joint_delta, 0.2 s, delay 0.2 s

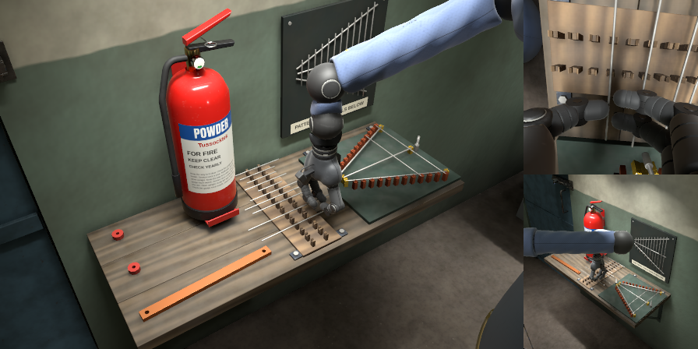R joints 84 80 -111 112 -66 -11 154, 528 -588 44, -1 -1 -100, 83 -56 0, 3, tips 0 -14 158, 15 12 160, -15 12 160. Torso joints 729. Base. Camera 289 333 925, 31 -71 -63, -92 -39 -2

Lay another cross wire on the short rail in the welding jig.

R501497496502508502525501t500500500i500500500m500500500 B500500500
